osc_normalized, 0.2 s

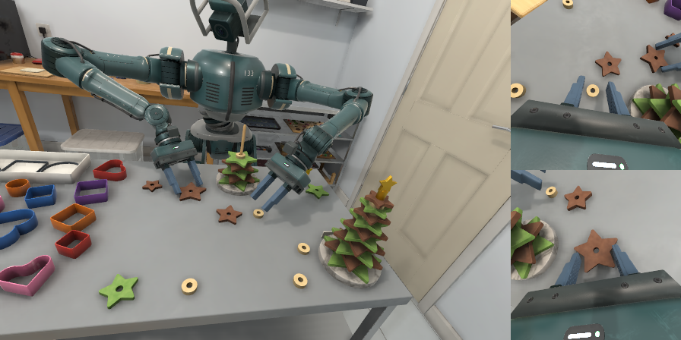R 467 -125 817, 57 43 -70, 60 -80 -1, 58. L 568 60 848, 29 -65 -70, -91 -41 0, 40. Base. Camera 1021 -86 1205, -84 22 -50, 17 98 15

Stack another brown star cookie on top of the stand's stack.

[0.004, -0.005, -0.004, 0.000, 0.000, 0.000, -0.01, 0.000, 0.000, 0.000, 0.000, 0.000, 0.000, 0.27, 0.000, 0.000, 0.000]
